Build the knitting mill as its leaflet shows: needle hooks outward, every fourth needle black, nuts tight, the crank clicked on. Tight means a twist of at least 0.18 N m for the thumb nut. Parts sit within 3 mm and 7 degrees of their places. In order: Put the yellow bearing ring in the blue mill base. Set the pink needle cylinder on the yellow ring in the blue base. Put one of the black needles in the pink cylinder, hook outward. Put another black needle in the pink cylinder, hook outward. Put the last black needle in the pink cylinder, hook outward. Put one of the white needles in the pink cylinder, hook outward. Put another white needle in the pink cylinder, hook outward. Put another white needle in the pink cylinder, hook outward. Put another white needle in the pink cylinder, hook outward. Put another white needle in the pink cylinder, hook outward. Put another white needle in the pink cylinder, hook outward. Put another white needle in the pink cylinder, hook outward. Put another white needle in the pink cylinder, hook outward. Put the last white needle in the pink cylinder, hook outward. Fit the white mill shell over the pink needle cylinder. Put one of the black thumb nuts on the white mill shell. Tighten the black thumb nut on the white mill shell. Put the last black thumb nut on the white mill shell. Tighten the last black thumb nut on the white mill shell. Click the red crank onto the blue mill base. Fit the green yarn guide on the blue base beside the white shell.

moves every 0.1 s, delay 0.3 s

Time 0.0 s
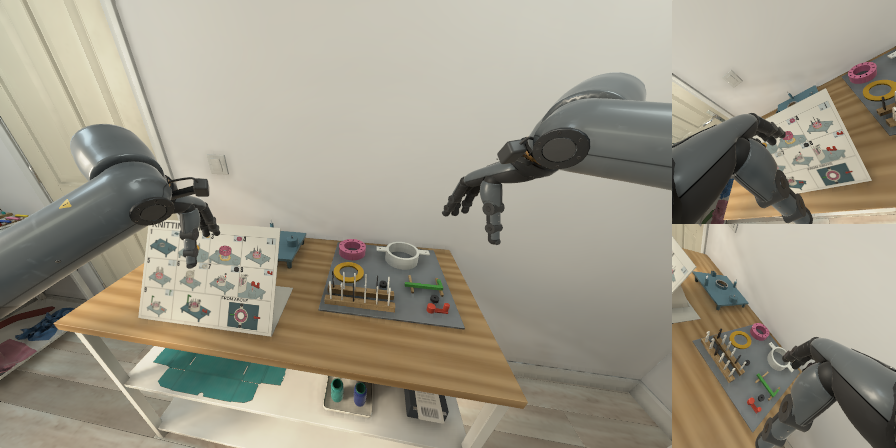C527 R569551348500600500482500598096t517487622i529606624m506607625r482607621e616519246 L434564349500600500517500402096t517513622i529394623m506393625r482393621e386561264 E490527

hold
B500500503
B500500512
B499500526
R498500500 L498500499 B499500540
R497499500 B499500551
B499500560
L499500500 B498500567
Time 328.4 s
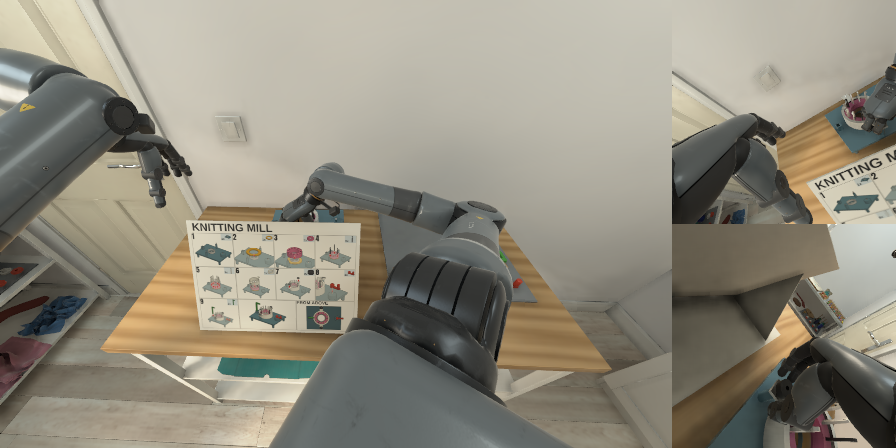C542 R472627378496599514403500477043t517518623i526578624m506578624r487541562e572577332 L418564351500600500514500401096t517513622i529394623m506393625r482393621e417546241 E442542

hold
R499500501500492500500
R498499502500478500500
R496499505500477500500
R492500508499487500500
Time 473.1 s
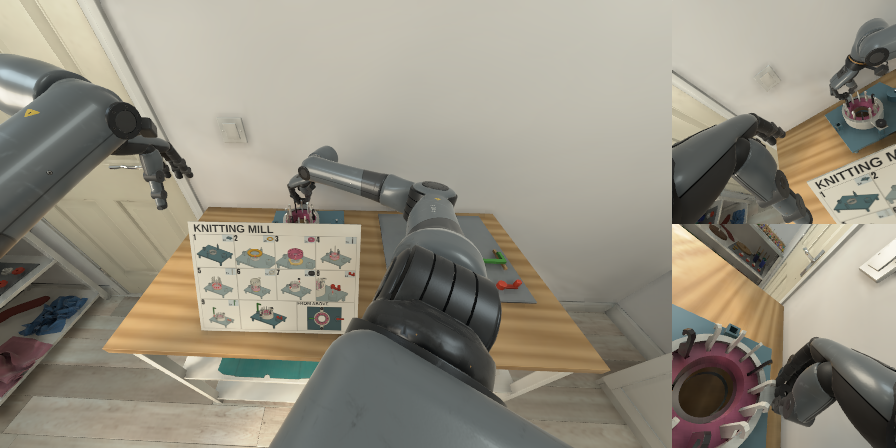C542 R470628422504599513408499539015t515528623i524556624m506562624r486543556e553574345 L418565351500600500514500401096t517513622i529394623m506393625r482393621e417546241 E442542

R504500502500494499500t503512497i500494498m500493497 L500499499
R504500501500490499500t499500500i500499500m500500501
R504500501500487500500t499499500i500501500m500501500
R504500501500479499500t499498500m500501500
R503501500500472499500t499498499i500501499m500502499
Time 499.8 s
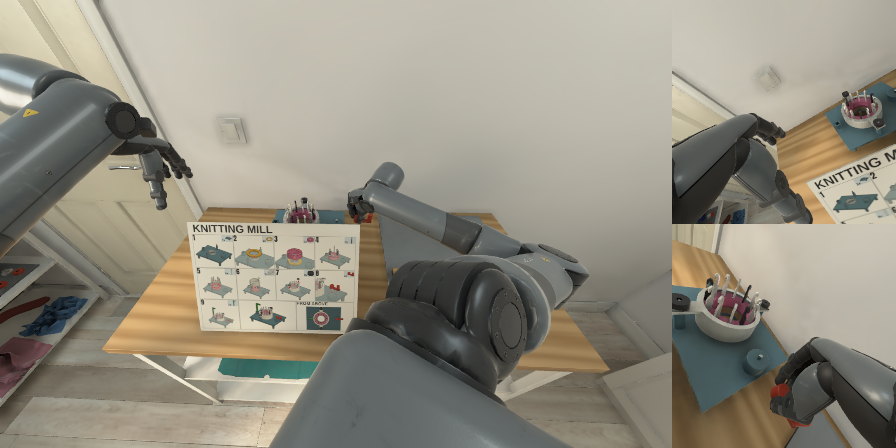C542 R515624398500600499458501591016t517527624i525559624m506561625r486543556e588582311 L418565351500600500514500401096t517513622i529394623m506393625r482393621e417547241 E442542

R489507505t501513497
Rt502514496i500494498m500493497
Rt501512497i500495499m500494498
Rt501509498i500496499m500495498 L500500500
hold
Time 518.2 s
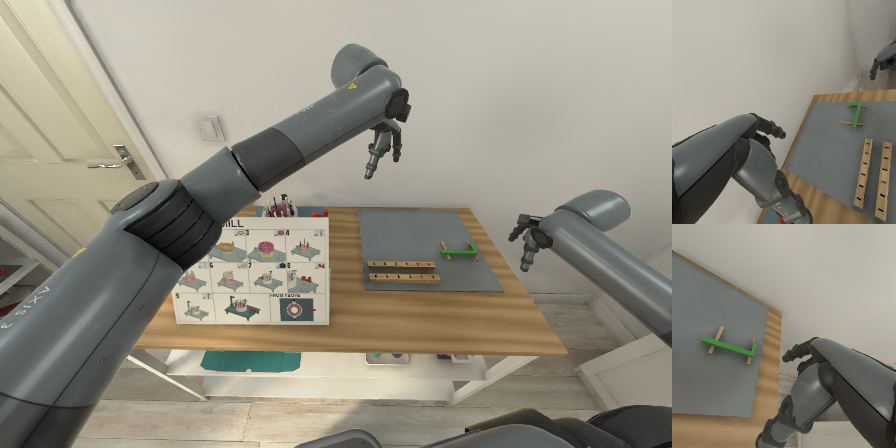C542 R628617350502599490541508591071t517487622i529605623m506544575r487540567e626577242 L532565375500600500439500421071t517513622i529395624m506456580r487460572e453546299 E488542

R499501501t500509502i499491502 L499499499500501500500
R494506507501499500500t500515502i499486502 L496497495501506498500
R488512515503498500500t500517501i498484501 L493495491502513496500
R481521525504497500500t500512500i499488500 L489492488503519494500
R476527533505496500500t500510500i499489500 L486491485503523492500
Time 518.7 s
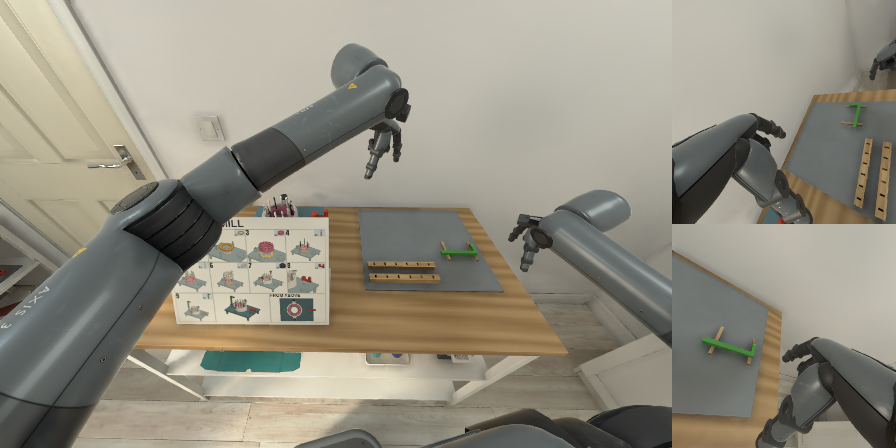C542 R628617350502599490541508591064t517492623i529601624m506544575r487540567e626577243 L532565374500600500437500422071t517513622i529395624m506456575r487460567e451547299 E488542

R474530537506496501500t500512500i499488500 L486491484503524491500
R473531537506496501500t500514500i499488500 L486491484502525491500
R473532536506495501500i499488500 L487490484501525492500
R476530532506496501500t500507500i500495500 L487490484500525492500
R484526520505497501500t500505500i500495500 L487490484499526491500
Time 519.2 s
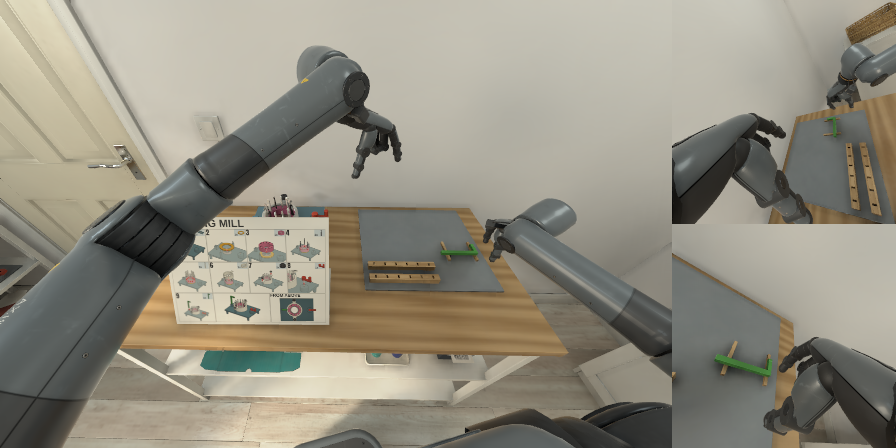C542 R616630366502600498535501594032t517513624i526579625m506544575r487540567e623583256 L526560367514599504414514451071t517513622i529395624m506456575r487460567e438555298 E488542

R492521509t501509498i499486497m500500499r500500499 L487490484498526491500
R498512502t500500499i500497500m500501500r500499500 L487490483497526491500
Rt500506499i499494499m500500499r500499500 L488491484497525492500
R500500500t499498501i500506501m500500501r500500501 L491492488497520494500
L494494491497515496500
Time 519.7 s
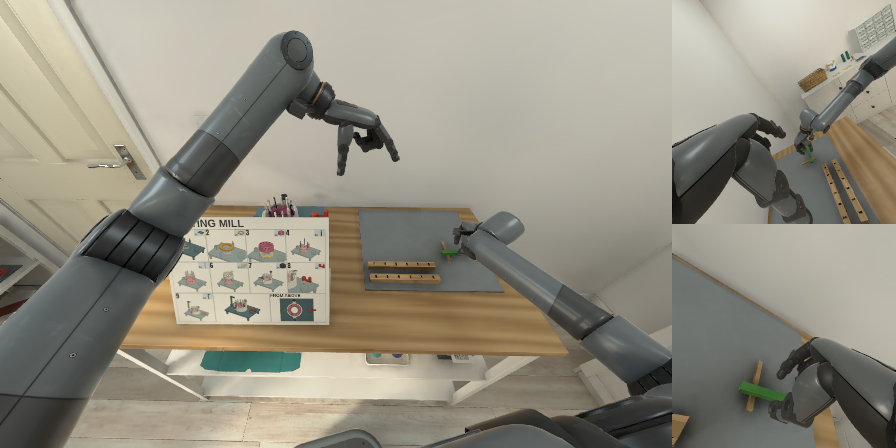C542 R608644378501600505530495595012t517526623i525564624m506544575r487540566e617592263 L519555358529595494404529495071t517513622i529395624m506456575r487460567e438557298 E488542

L497497495498508498500
hold
hold
R499504500500500499500
R498509500
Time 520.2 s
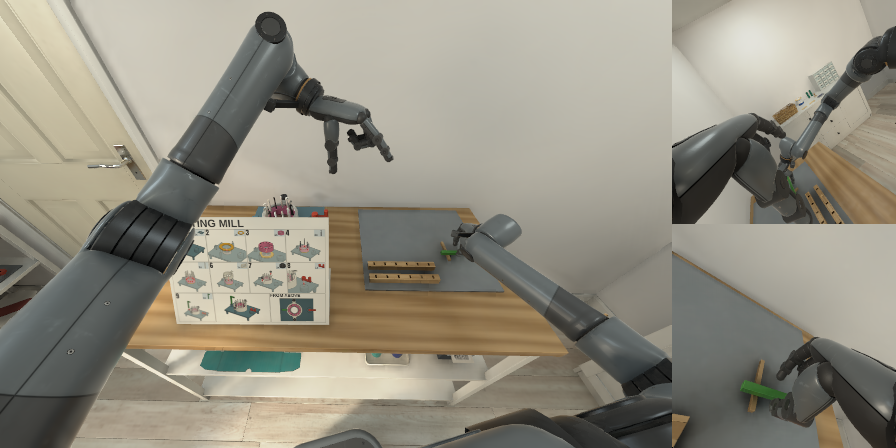C542 R607644378500600505530495595015t517524624i525569625m506544575r487540567e617592263 L516552353534592481410538520071t517513622i529395624m506456575r487460567e441554299 E488542

R499511500
R500510500
hold
hold
R500500500
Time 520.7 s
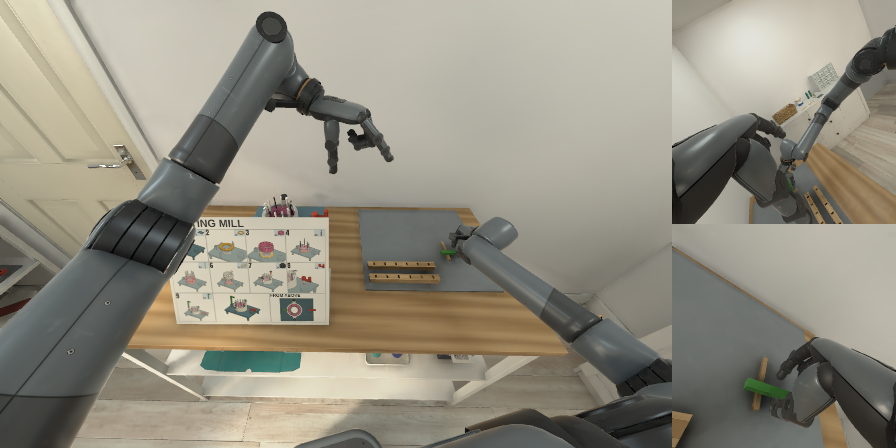C542 R607648378501600505530495595015t517524624i526569625m506544575r487540567e616594263 L516552353534592481409537520071t517513622i529395624m506456575r487460567e441554299 E488542

hold
Rt500504500i500498500
Rt500506500i499496500
Rt500506500
Rt500505500i499496500
Rt500504500i499495500
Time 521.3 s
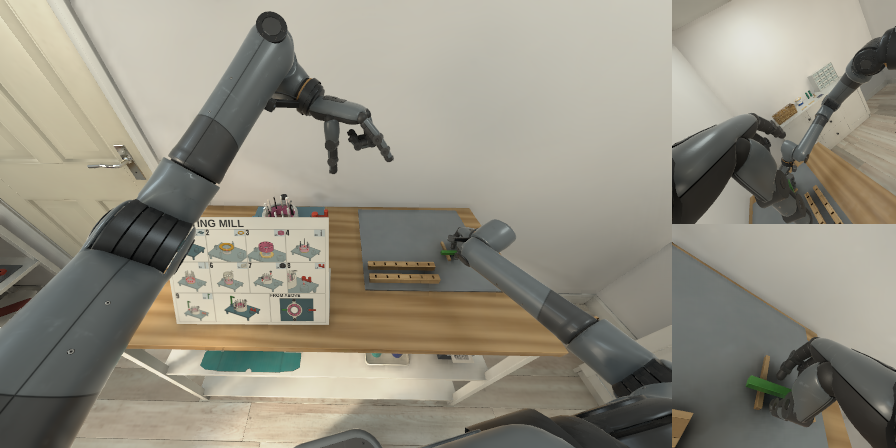C542 R607649378501600505530495595012t517527624i525567625m506544575r487540567e615594263 L516552353534592481409537520071t517513622i529395624m506456575r487460567e441554299 E488542

Rt500504500
Rt500504500i499495500
Rt500504500i499495500
Rt500505500i499495500
Rt501503499i500497499m500500499
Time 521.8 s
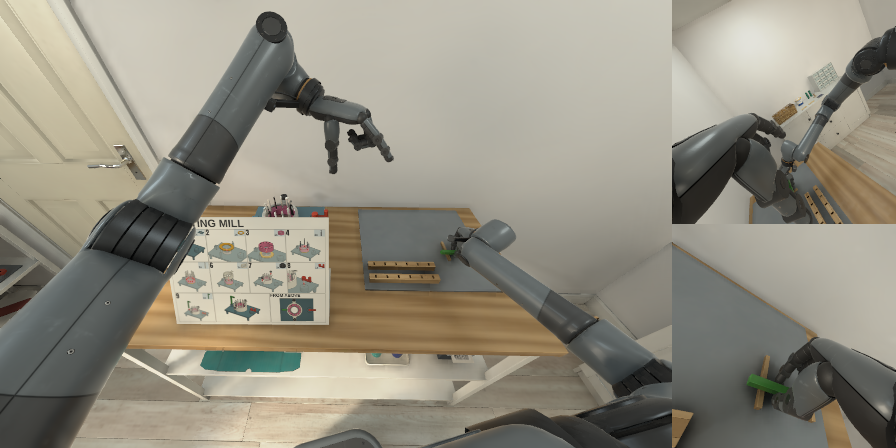C542 R607649378501600505530495595002t517534624i525560625m506544575r487540567e615594263 L516552353534592481409537520071t517513622i529395624m506456575r487460567e441554299 E488542

Rt501509497i499492497m500500497r500500498
Rt502514495i499486494r500500497
Rt502515494i499485493m500500497r500500497
Rt503516495i499484494m500500497r500500497
Rm500500497r500500497
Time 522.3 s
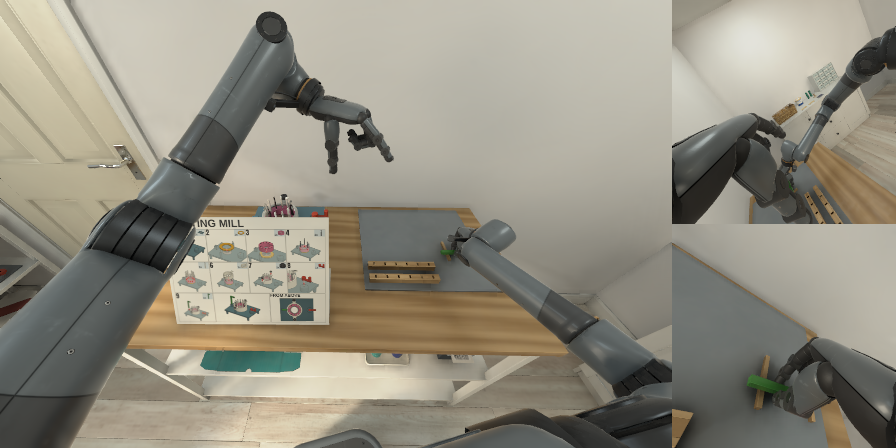C542 R607649378501600505530495595000t516536623i524558625m506544573r487540565e615594263 L516552353534592481409537520071t517513622i529395624m506456575r487460567e441554299 E488542

Rm500500497r500500497
Rt505515495m500500497r500500497
Lt500497501i499508502
R500497500m500500497r500501497 Lt500492502i499513502
R500493499 Lt500488502i499515501
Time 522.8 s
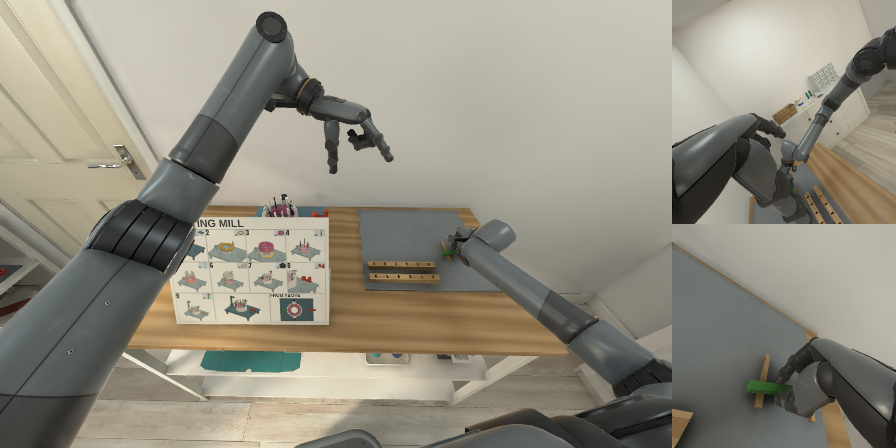C542 R607649378501600505530495595000t514537623i524557625m506544568r487540561e615594263 L516552353534592481409537520071t517513622i529395624m506456575r487460567e441554299 E488542

R500484499m500500497r500501498 Lt500489501i499511500
R498474499500499500500 Lt500489500i499510500
R495465499500493498500m500501498r500501499 Lt500491500i499511500
R491463497500485496500e514474499 Lt500490500i499511500
R487472496500479495500e514473497 Lt500490500i499511500
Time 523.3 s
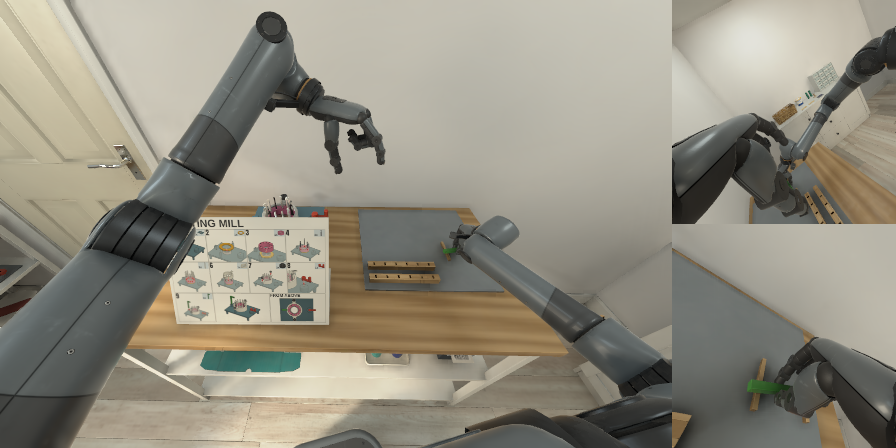C542 R607643378501600505529495595000t515537623i524557625m506544564r487541558e617591263 L516552353534592481409537520047t517499624i527413625m506456575r487460567e441554299 E488542

R485485495500475495500 Lt500491500i500505500
R485491494501474494500 Lt500492500i500506500
R485491494502474494500t506515494r500501499 Lt500492500
R485491494502474494500 Lt500500499i500502500
R485491494502474495500 Lt500490498i499513497m500500498r500499499
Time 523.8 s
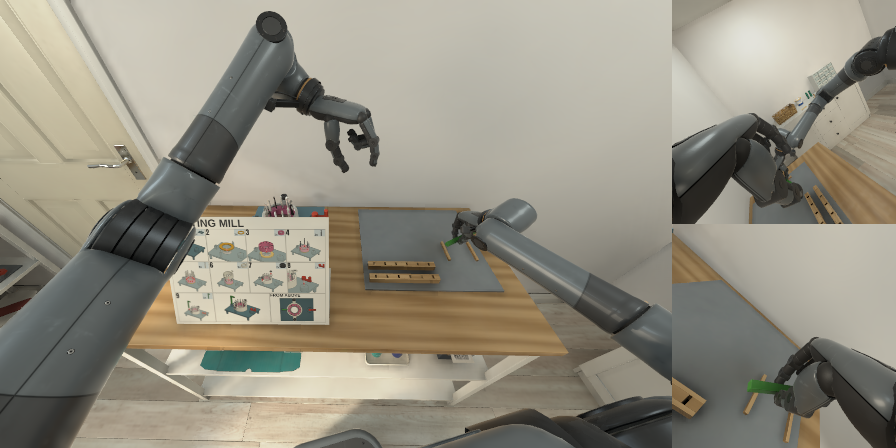C542 R601630376508599508490493599000t515537623i524557625m506545563r487542557e624579261 L516552353534592481409537520027t517485624i526427625m506456575r487460567e441554299 E488542

R484491493503474495500 Lt500498500i500501500m500500499r500499500
R484490493504474495500 Lt499496500
R483490492505474495500 Lt500500501m500500501r500500501
R481488492506474495500 Lt500499500
R479488490507474495500
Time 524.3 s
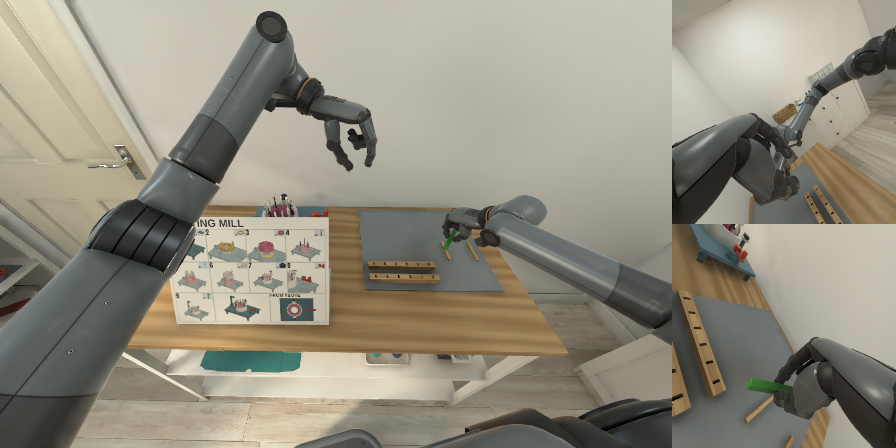C542 R591624372512597521440491579000t516537623i524558625m506545563r486543556e627567260 L516552353534592481409537520017t517478623i525432625m506456574r487459566e441554299 E488542

R478487490509475496500
R476487489510476497500
R475486489510476497500
R473485488511476498500
R472484488512477499500
